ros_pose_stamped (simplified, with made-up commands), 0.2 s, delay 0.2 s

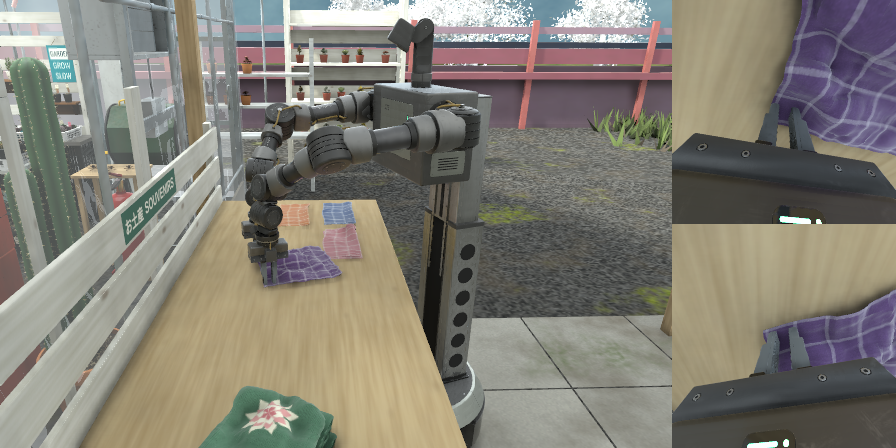R 570 -78 814, 0 5 -100, -100 0 0, 16. L 584 99 814, 0 0 -100, -100 0 0, 16. Base. Camera 854 1376 1486, -33 -87 -36, -94 35 0
right_pose: {position: {x: 0.5700, y: -0.0780, z: 0.8139}, orientation: {x: -0.706, y: 0.708, z: 0.017, w: 0.020}}
right_gripper: {position: 0.0156}
left_pose: {position: {x: 0.5841, y: 0.0991, z: 0.8138}, orientation: {x: 0.707, y: -0.707, z: 0.000, w: 0.000}}
left_gripper: {position: 0.0157}
base: {forward: 0.0000, left: 0.0000, turn_left: 0.000}

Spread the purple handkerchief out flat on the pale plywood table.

right_pose: {position: {x: 0.5707, y: -0.0801, z: 0.8115}, orientation: {x: -0.706, y: 0.708, z: 0.017, w: 0.020}}
left_pose: {position: {x: 0.5847, y: 0.0993, z: 0.8111}, orientation: {x: 0.707, y: -0.707, z: 0.000, w: 0.000}}
